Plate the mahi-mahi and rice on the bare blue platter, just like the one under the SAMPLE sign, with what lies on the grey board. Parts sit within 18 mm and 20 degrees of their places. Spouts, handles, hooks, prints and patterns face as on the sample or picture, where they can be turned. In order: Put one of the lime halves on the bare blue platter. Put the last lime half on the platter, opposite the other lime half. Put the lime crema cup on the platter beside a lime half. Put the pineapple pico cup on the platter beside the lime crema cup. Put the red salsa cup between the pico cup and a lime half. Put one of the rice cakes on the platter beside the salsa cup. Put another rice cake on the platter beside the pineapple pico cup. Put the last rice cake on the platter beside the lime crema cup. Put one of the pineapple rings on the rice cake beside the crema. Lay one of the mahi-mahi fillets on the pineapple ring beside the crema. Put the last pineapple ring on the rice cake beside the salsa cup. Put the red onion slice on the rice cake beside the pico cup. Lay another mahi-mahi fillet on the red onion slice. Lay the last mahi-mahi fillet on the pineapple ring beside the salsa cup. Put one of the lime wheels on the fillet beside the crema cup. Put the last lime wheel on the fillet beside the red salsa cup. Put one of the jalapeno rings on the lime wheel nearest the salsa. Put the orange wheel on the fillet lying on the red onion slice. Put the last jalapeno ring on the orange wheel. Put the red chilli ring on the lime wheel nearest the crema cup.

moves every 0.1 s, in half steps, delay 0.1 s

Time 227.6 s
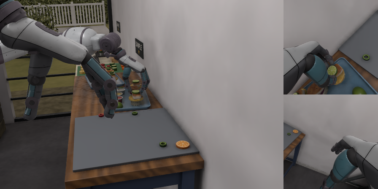C519 R467546366501600500600499509119t521486652i530630654m506630655e393550276 L490601568500600500400500508037t521471653i533414655m509414655e355546606

L500502500i500498500
Lt500505500i500495500m500494500
Li500495500m500494500
Li500496500
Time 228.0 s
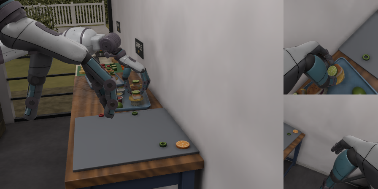C519 R467546366501600500600499509119t521486652i530630654m506630655e393550276 L490602567500600500400500508044t521474653i534410655m509410655e355546606

hold
L500496500
L500488500
L500478498
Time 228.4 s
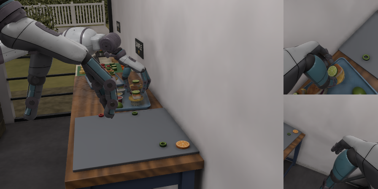C519 R467546366501600500600499509119t521486652i530630654m506630655e393550276 L490601567500600500400500508049t521476653i534408655m509407655e355546606

L501464494
L504452481
L512448454
L519454428t500497500i500502500m500503500e542474487
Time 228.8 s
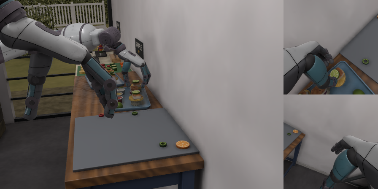C519 R467546366501600500600499509119t521486652i530630654m506630655e393550276 L490593565500600500400500508049t521476653i534408655m509407655e356545606

L526468404t500499500i500501500m500502500e559470481
L530482387t500498500
L533494378i500502500m500502500
L532498376i500501500m500501500e579478468
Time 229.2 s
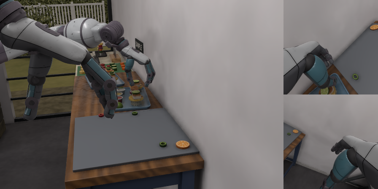C519 R467546366501600500600499509119t521486652i530630654m506630655e393551276 L496587543500600500400500508045t521475653i534409655m509409655e367540602

L530500377m500501500e584476461
L531500379t500499500i500502500m500502500e583476457
L531504379i500501500m500501500
L533498378502500498500m500501500
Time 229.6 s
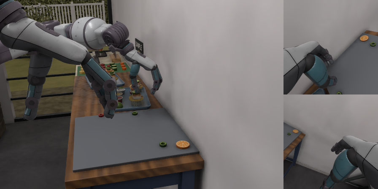C519 R467546366501600500600499509119t521486652i530630654m506630655e393550276 L502587517500600500400500508043t521474653i533411655m509411655e385535594

L532500376t500499500i500502500m500501500e587484440
L531500379i500501500e587480432
L531500379e585484428
L531506379t500499500e582490425
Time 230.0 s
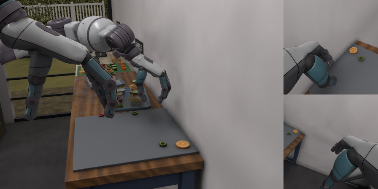C519 R467546366501600500600499509119t521486652i530630654m506630655e393550276 L509587491500600501400500508041t521473653i533412655m509412655e403532581

L530524383i500501500m500501500e575494424
L528542394
L521562418t500499500m500500499
L515574446m500499500e537532463
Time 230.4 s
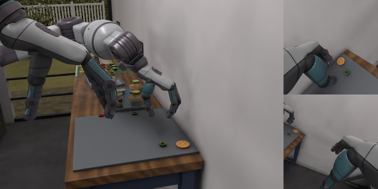C519 R467546366501600500600499509119t521486652i530630654m506630655e393550276 L515593467500600500400500508039t521473653i533413655m509413655e420531565

L507576474e524532478
Re500504500 L502564489e512530491
L499548496e504524499
L500528498
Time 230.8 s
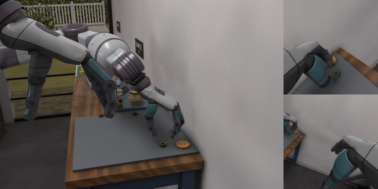C519 R467546366501600500600499509119t521486652i530630654m506630655e393551276 L517608462500600500400500508039t521472653i533413655m509412655e426538559

L498516498
L498508500
hold
hold
L500500500
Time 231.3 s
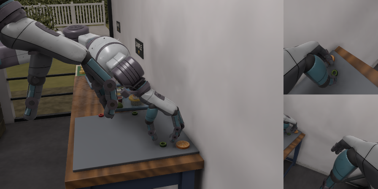C519 R467546366501600500600499509119t521486652i530630654m506630655e392550276 L517611462500600500400500508039t521472653i533413655m509412655e426540559

L502504500
L502508500
L502510500
L500510502500498500500
L500510502
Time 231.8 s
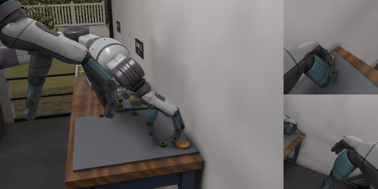C519 R467546366501600500600499509119t521486652i530630654m506630655e393550276 L517612461501600500400500508039t521472653i533413655m509412655e426540559

L500510500
L500510500
L500510500
L500508500
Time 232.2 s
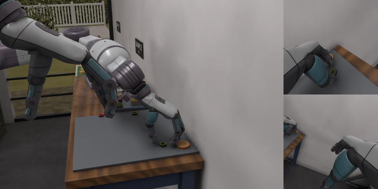C519 R467546366501600500600499509119t521486652i530630654m506630655e393550276 L517614462500600500400500507039t521472653i533413655m509412655e427542559

L500508500
L500506500
L500500500i500499500
hold
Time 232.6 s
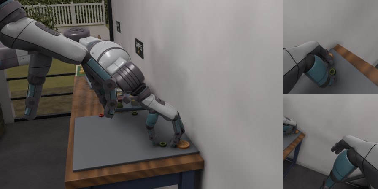C519 R467546366501600500600499509119t521486652i530630654m506630655e393550276 L517615462500600500400500507039t521472653i533413655m509412655e427542559

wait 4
Lm500501500
Lt500496500i500504500m500504500
Li500505500m500505500
Lt500496500i500505500m500505500
Lt500496500i500505500m500505500
